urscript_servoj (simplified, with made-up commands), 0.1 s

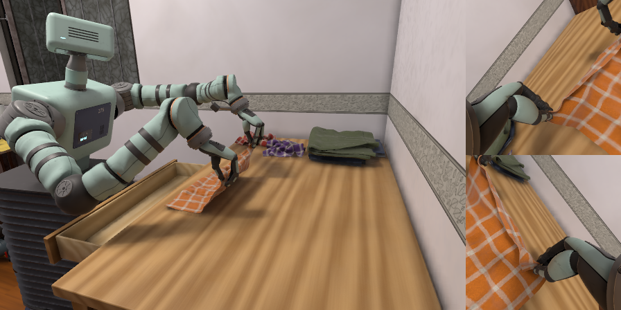R joints 67 40 -15 94 75 -114 64, 667 -213 865, 1 0 -100, 99 10 1, 0, tips 14 35 104, 18 46 106, 5 43 105. L joints 102 36 -62 70 86 -82 63, 704 18 895, 0 -1 -100, -95 32 -1, 0, tips 12 -36 105, 18 -41 105, 3 -37 105. Torso joints 115. Base. Camera 843 -876 1160, -22 93 -31, 98 21 -4
right: servoj([1.1685, 0.6972, -0.2587, 1.6341, 1.3026, -1.9905, 1.1095])
right: rq_move(255)
right: set_thumb([0.014, 0.035, 0.104])
right: set_index([0.018, 0.046, 0.106])
right: set_middle([0.005, 0.043, 0.105])
left: servoj([1.7830, 0.6225, -1.0772, 1.2213, 1.5080, -1.4395, 1.0984])
left: rq_move(255)
left: set_thumb([0.012, -0.036, 0.105])
left: set_index([0.018, -0.041, 0.105])
left: set_middle([0.003, -0.037, 0.105])
set_torso([0.115])
set_base([0.000, 0.000, 0.0000])

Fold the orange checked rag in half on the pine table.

right: servoj([1.1795, 0.7233, -0.2475, 1.6984, 1.3707, -2.0613, 1.1818])
right: set_thumb([0.017, 0.064, 0.088])
right: set_index([0.016, 0.024, 0.094])
right: set_middle([0.004, 0.034, 0.100])
left: servoj([1.8047, 0.6691, -1.0693, 1.3088, 1.5386, -1.4933, 1.1614])
left: set_thumb([0.017, -0.067, 0.086])
left: set_index([0.015, -0.020, 0.093])
left: set_middle([0.005, -0.027, 0.098])
set_base([0.000, 0.000, 0.0001])
